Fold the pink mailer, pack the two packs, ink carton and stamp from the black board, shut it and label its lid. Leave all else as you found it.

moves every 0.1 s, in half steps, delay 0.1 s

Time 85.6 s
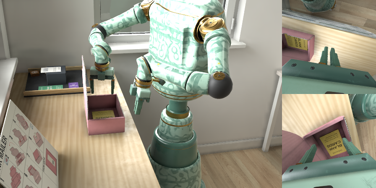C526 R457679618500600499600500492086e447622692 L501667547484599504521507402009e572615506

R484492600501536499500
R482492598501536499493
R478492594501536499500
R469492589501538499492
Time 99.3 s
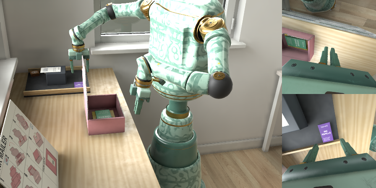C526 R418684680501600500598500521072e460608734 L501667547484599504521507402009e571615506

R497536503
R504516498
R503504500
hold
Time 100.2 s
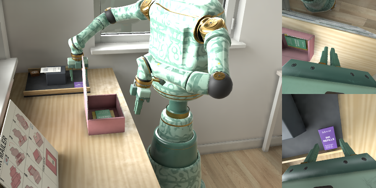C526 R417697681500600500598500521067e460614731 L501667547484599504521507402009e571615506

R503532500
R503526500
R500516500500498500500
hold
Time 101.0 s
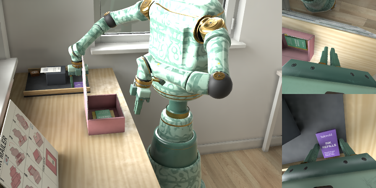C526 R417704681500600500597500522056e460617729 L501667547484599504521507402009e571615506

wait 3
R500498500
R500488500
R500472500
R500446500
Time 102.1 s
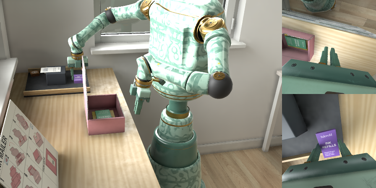C526 R417692681500600500597500522054e460611732 L501667547484599504521507402009e571615506

hold
R507456496
R517416488
R540426472
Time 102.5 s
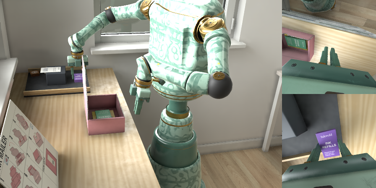C526 R418685680500600500598500522054e461607735 L501667547484599504521507402009e571615506

R566456455
R580480443500502500500
R584492439
R586496438
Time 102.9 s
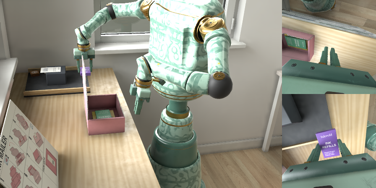C526 R430677671499600500598501521054e461606735 L501667547484599504521507402009e571615506

R583498435
R571498427
R559498416
R545500408
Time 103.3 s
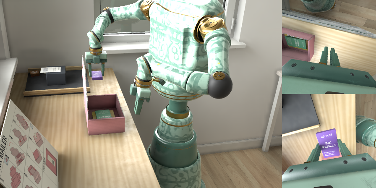C526 R449677654500600500598500521054e454614723 L501667547484599503521507402009e571615506

R533500403
R525500400
R523500399
R523502399
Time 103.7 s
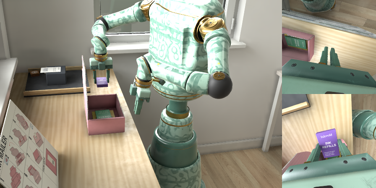C526 R456677632500600501598499521054e448621701 L501667547484599503521507402009e571615506

R523500399
R523500402
R525502400
R522504400
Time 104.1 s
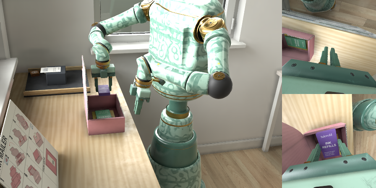C526 R461678610500600501598499521054e447623677 L501667547484599503521507402009e571615506

R519514406
R510544425
R498572449
R495578473
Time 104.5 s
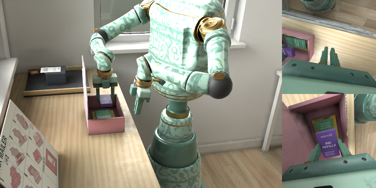C526 R464685591501600501598499521054e454628661 L501667546484599504521507402009e571615506

R494572489
R497560497
R499544501499500501511
R497524503
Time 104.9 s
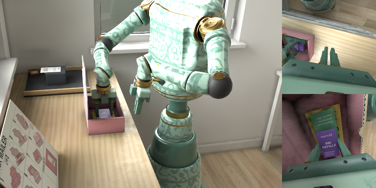C526 R463699588500600501598500521054e459634659 L501667547484599504521507402009e571615506

R500508503
hold
hold
R499500501
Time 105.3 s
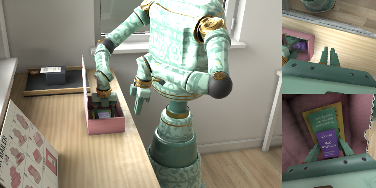C526 R463701588500600500598500521065e459635659 L501667547484599504521507402009e571615506

hold
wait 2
R500452503 L499488499
R497408509 L498478496
R493406531499508501500 L498474496
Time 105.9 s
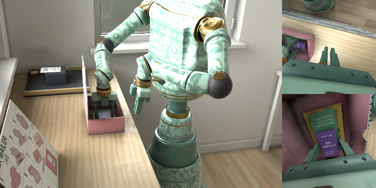C526 R462694588500600500598500521065e455631661 L501665546484599504521507402009e571614506

R491422557496518502500e463468561 L497474494
R486448583494526503500 L496474496
R481472600496530504500 L496474496
R480482607496532504500 L498474496
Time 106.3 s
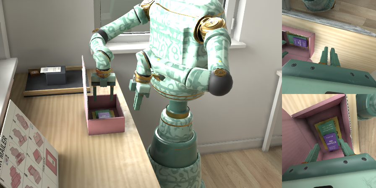C526 R460680602497600496600504506065e448625679 L500660545484599504521507402009e571610505

R481484608493534504500 L498474496
R481486608493534504500 L497474494
R480486607494532503500 L496474496
R477482607494534503500 L497474494
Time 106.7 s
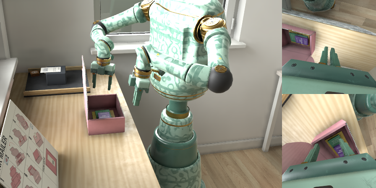C526 R455676626491599492598507481065e448620705 L500654544484599504521507402009e570607504

R471478604495534506500 L497474494
R465470599495534506500 L497474494
R455462592495534506500 L497474494
R449456587493532504500 L497476494
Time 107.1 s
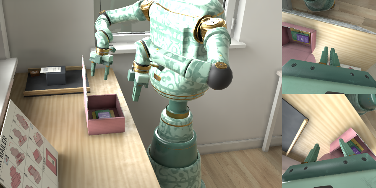C526 R448670648485598490589509456065e456609728 L499648543484599504521507402009e569604504

R446452581493532504500 L497474494
R443450578496532504500 L498474496
R442450580495532506500 L497474494
R442450580493532504500 L497476494
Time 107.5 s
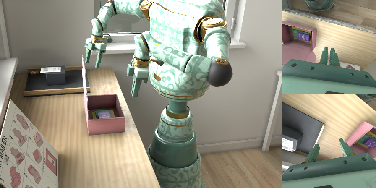C526 R437661664479597489577510437065e464599740 L498643542484599504521507402009e569602503

R443450578493532504500 L498474496
R443450578495532506500 L497474494
R442450580495532506500 L496476493
R443450581495534506500 L497476494
